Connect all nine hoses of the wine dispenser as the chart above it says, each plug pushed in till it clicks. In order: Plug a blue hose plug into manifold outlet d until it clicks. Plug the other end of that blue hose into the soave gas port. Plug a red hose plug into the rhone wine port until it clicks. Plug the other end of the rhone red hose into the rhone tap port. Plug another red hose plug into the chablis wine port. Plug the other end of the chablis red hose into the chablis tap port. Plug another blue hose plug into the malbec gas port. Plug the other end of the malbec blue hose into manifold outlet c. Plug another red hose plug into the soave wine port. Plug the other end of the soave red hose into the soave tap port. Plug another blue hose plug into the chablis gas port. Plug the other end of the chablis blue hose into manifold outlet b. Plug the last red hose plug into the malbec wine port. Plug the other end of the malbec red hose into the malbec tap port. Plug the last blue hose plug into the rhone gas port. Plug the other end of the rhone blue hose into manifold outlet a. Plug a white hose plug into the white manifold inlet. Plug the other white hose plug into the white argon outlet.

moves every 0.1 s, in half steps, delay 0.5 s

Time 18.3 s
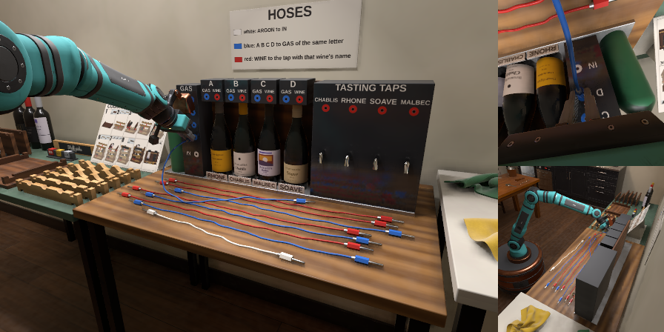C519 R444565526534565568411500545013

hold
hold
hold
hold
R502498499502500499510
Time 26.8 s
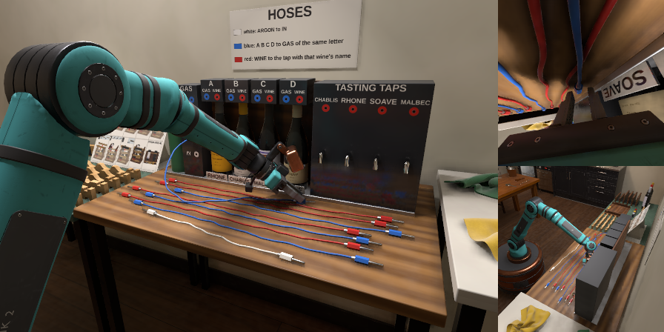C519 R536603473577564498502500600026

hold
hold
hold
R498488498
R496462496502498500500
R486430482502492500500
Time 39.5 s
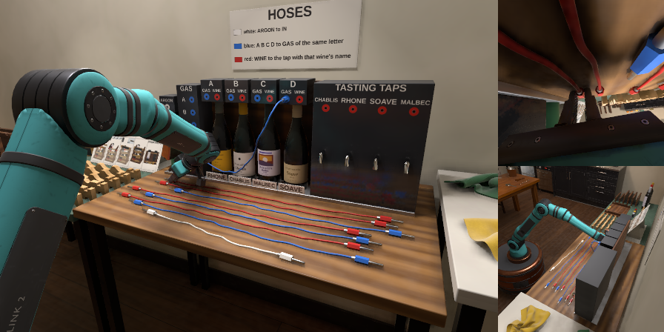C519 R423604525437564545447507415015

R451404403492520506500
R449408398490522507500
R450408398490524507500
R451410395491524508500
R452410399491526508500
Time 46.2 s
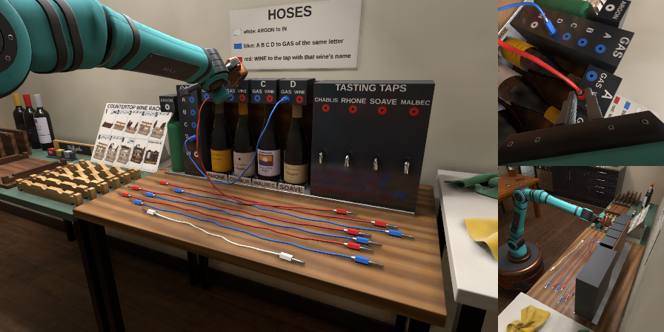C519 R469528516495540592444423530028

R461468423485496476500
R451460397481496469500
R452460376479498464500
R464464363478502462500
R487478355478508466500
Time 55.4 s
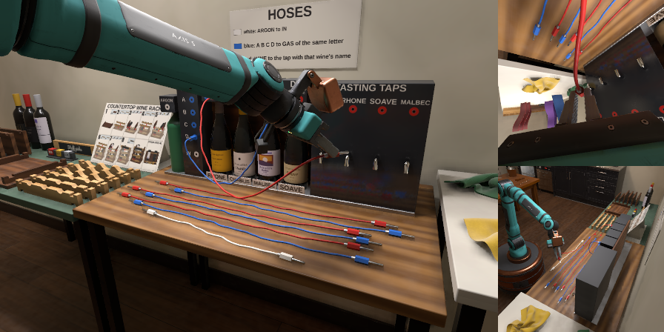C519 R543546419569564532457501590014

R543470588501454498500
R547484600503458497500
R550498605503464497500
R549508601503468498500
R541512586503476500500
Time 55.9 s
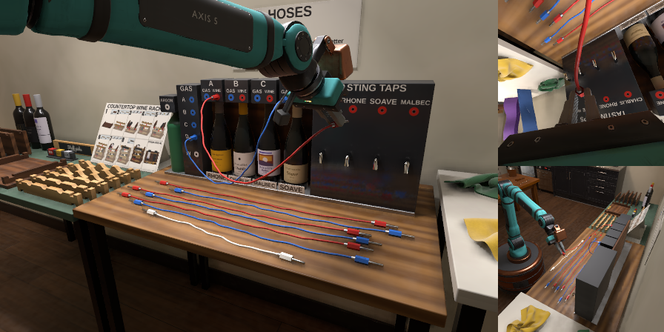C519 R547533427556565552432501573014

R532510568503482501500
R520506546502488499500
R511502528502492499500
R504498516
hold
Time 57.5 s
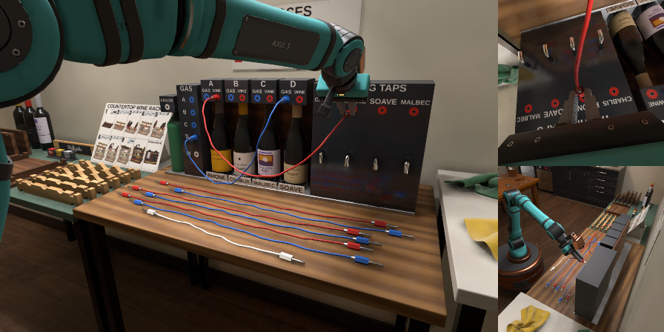C519 R561534456536563569411500546014

R512496530
R513496531
R516500537
R514500533
R512500525
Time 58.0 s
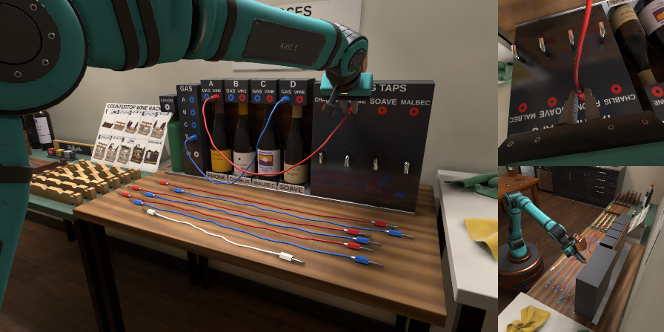C519 R564533460535562570410500544013

R504500509
hold
hold
hold
R498500501
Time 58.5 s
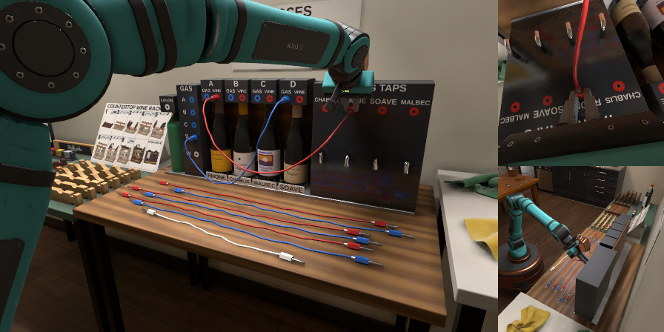C519 R567533465534564569410500544013

R497500499502500499512
hold
hold
hold
R495494494
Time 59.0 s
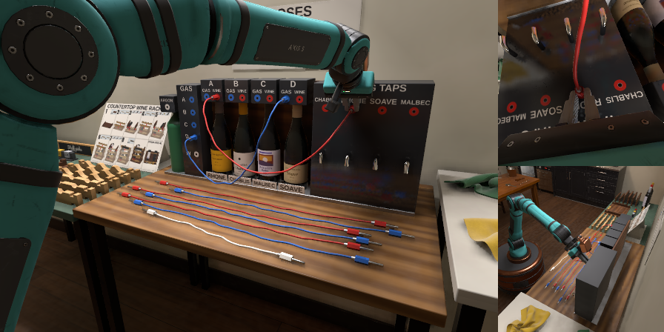C519 R567533466535563570410500544013

R487488478
R476480456
R461468426498500501500
R446460404
R428460395496498500500
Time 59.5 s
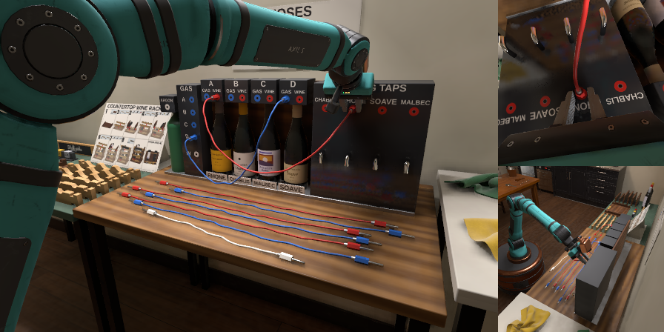C519 R567533466535562570410500544025

R409462398496494500500
R389472415496488502500
R371486436496482502500
R359498462498476501500
R350508482498472501500
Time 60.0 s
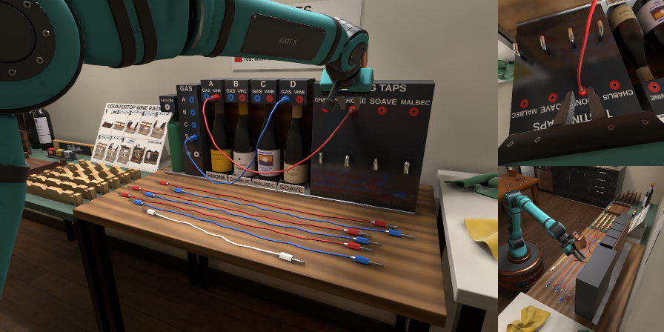C519 R562530456535563570410500544025

R348514496498470501500
R346516501498468501500
R345518506500468500500
R345520509501466502500
R346526515500466502500
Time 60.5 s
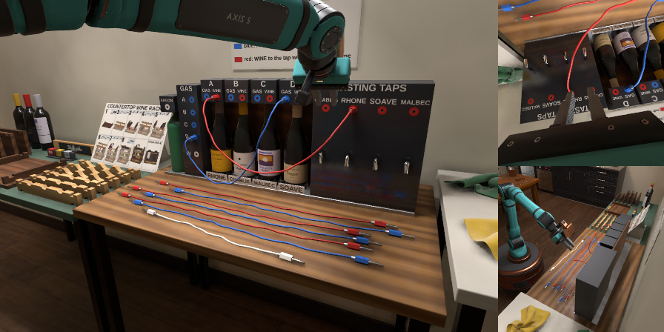C519 R541525440529564571407501537025

R349532521500466502500
R353540530500466502500
R358544537500466500500
R363552544500466500500
R365556550500468500500
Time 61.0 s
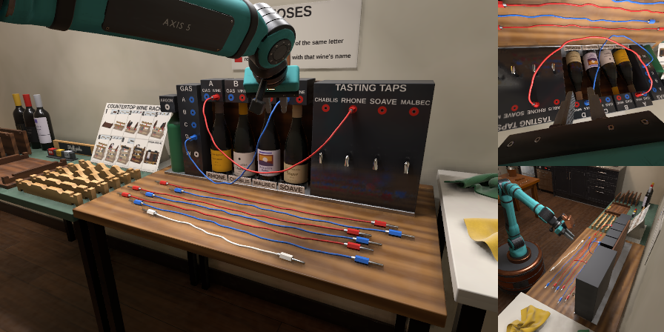C519 R510529440513564576401501517025

R368560556500468502500
R371562559500468502500
R374560560500466502500
R374562559500466500500
R373562558500468500500
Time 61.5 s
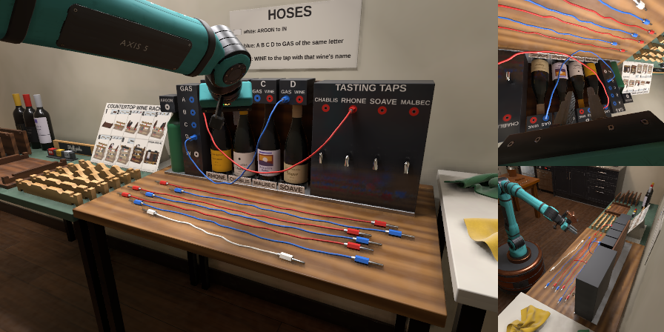C519 R482537446496564576400501494025

R372562559499468502500
R374560559499468502500
R374562559499468502500
R376562559500468500500
R373562558502468501500
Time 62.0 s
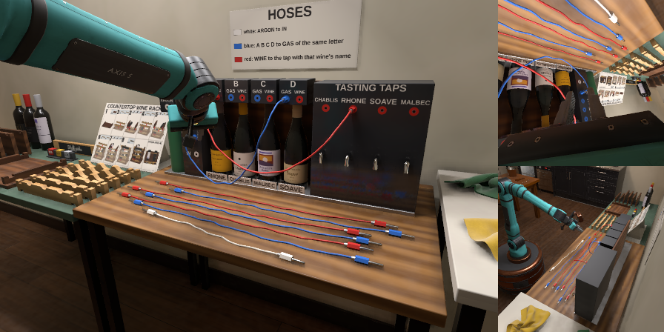C519 R456550458479565573404501472025

R375562557502468501500
R378562559501468503500
R388564567499466502500
R405568579499464502500
R442572595500462500500
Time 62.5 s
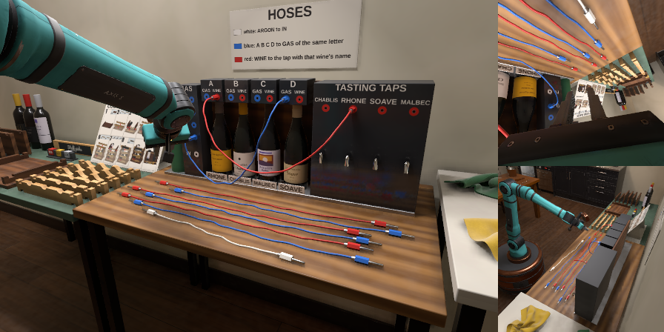C519 R431563469464565567412501452025

R479570607501464501500
R519566614501466501500
R541562614500468503500
R552556610501470502500
R552550601501472502500
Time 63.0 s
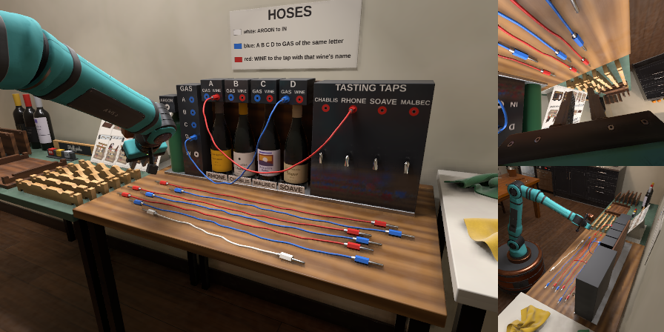C519 R406577484448565555427500432025

R544540584501476502500
R533532564500482500500
R523520540500488500500
R513510525
hold
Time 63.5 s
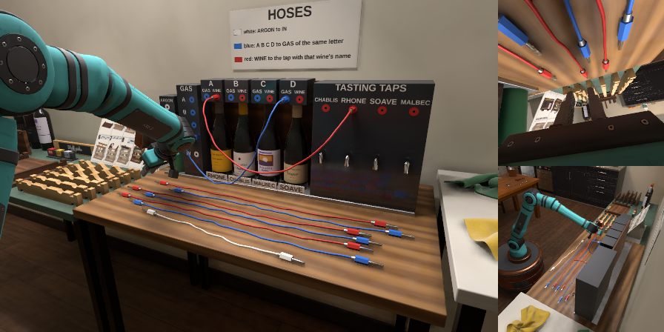C519 R409589504437565543443500418025

hold
hold
hold
hold
hold
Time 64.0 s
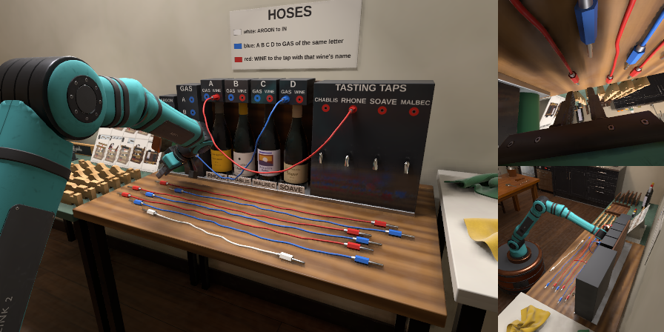C519 R416596517432565535454500411025

R502496499
R504496498
hold
hold
hold
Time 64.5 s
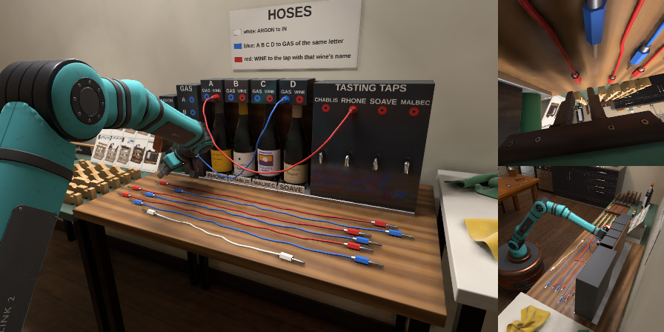C519 R416596518432565535454500411025

hold
R500510500501498502500
R500524500
R501534502
R500534500
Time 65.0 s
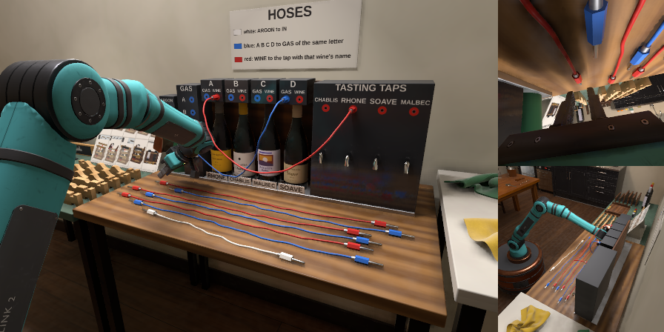C519 R417596518432565535454500411025

R500528500
R501522497
R501514497
R501506497
hold
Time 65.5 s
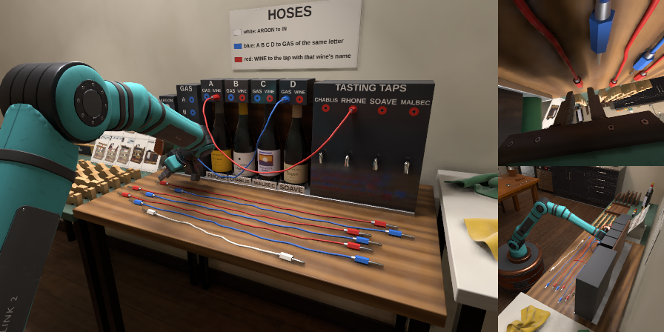C519 R417600518432564535455500411025

hold
R501498497500500500475
hold
hold
hold
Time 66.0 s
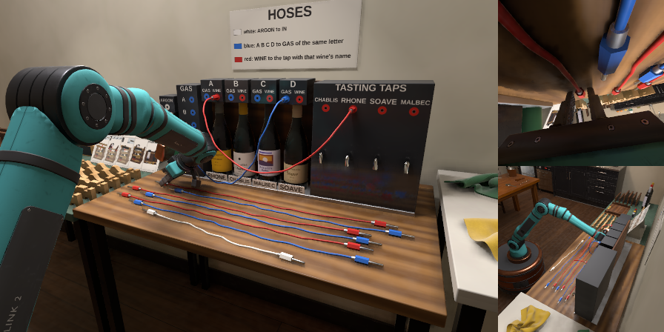C519 R417604519432564535455500411025

R498482496
R497454495500502500500
R488424477498506501500
R477406451498514501500
R465402424496522502500
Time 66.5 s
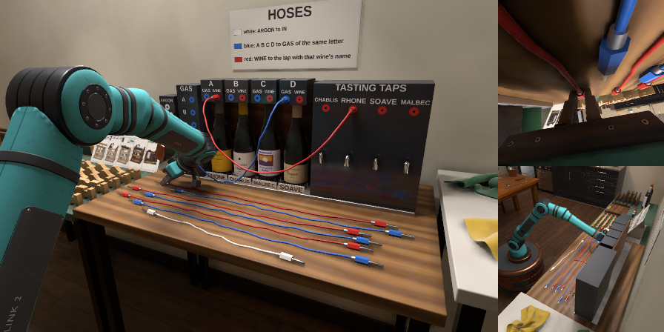C519 R417604519432564535455500411015

R456404406495526503500
R451408397493530504500
R451410394493530504500
R455410395492532506500
R466406394493534508500
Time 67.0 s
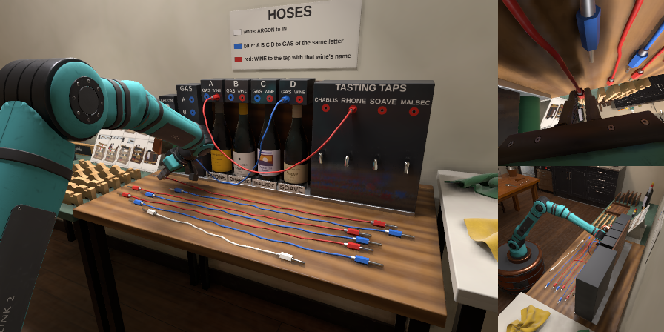C519 R414594514433564537451499413015

R495406407489538512500
R532408423487540515500
R567414445485542519500
R590418459485542521500
R600420468485542524500
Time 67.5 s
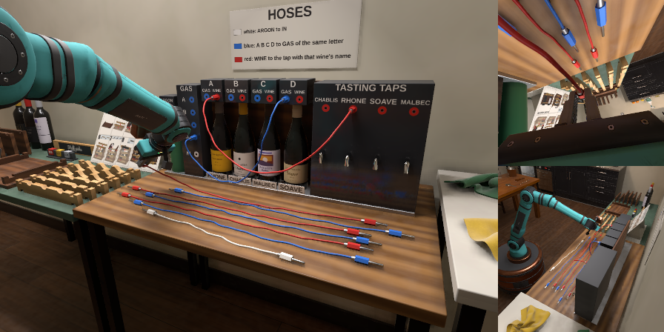C519 R406578496439564547436494424015

R605422469486542524500
R605422471488542525500
R605424471489542526500
R604422472491542525500
R605424471493542525500
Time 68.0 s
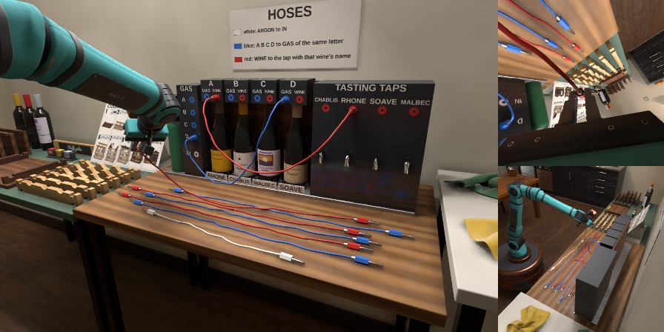C519 R412560482447563557419480445015

R605424471496542526500
R606424472497542528500
R606428478499542528500
R602436488499542526500
R600450504500542526500
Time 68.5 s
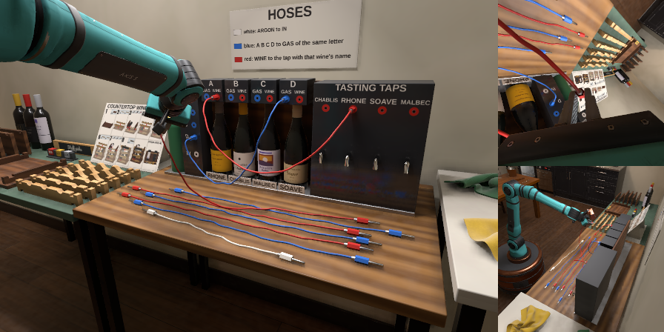C519 R433545476454559566412461473015

R596460522504540524500
R594474539505540524500
R591486556506538521500
R587496571507538521500
R580506583508536519500
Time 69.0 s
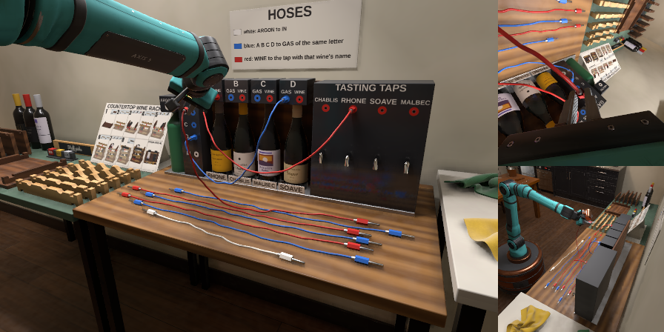C519 R454531472463553577417444500015

R568512583509532516500
R555514573508528512500
R539510554507520508500
R525506535504514505500
R513502520
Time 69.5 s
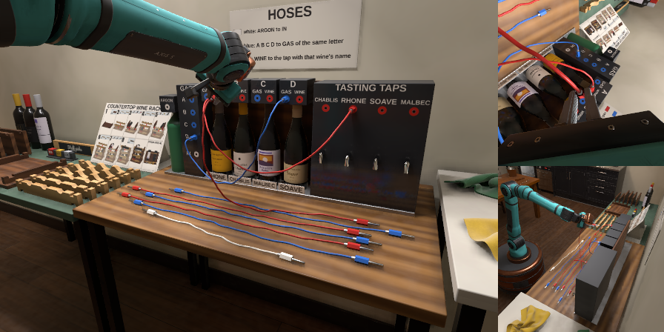C519 R473525480477546586431431519015

hold
hold
hold
hold
hold
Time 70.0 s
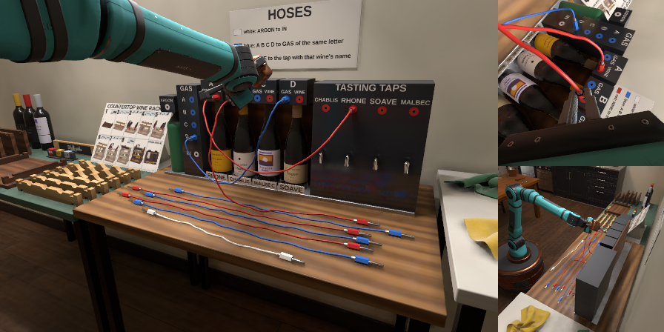C519 R485528493489540591441424527015

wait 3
R498498501502504499500
R499498507502508499500
R502498513502510499500
R504496518
R506498521500506500500
R510496524
R511498526
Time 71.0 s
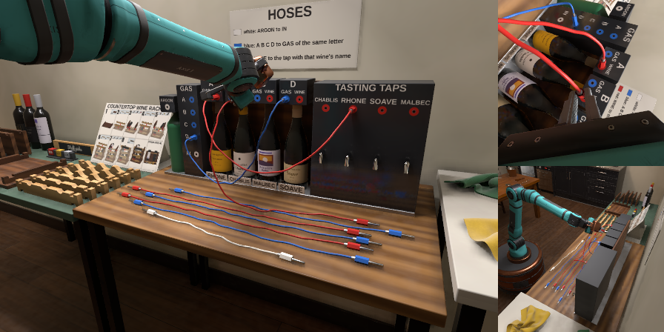C519 R486529495491540591442423528015

R514498526
R513498529
R516498530
R516500534
R516498534
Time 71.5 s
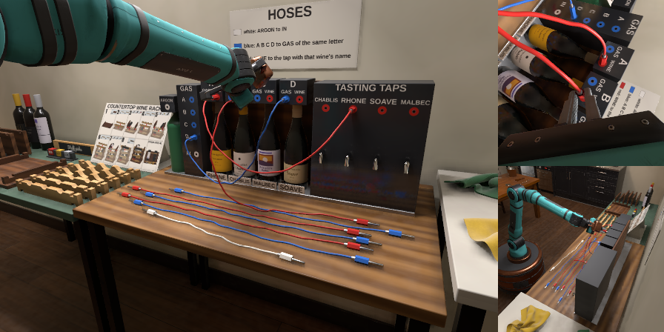C519 R487529499496539592443423530015

R512500526
R502500508
hold
hold
hold
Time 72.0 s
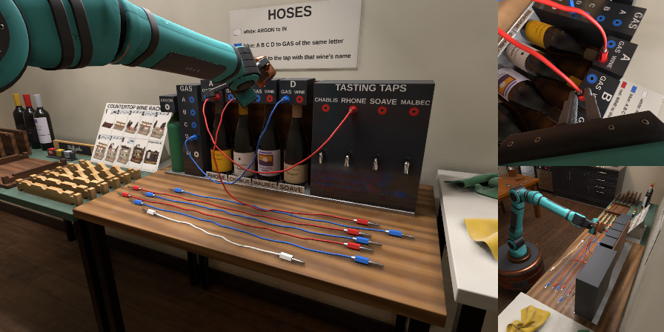C519 R489528502495540591443423530015

R497500499
R497500499500502500510
hold
hold
R498494496502500499500
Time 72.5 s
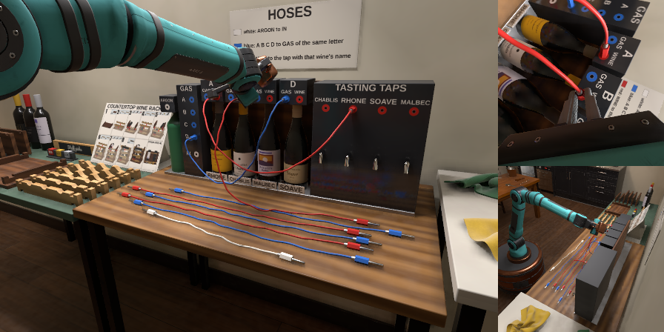C519 R490528505495540592443423530015

R496494493
R488490477496498493500
R476482454491498487500
R460468424485498476500
R450460397481498469500
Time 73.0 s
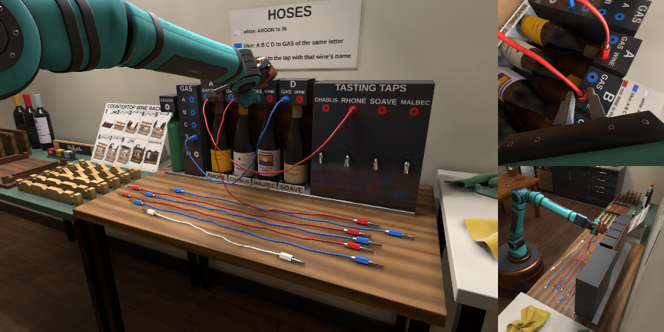C519 R490529505496540592444423531025

R452458376477500465500
R464464363476504463500
R489478354476512467500
R513490352479520470500
R539504354483528478500
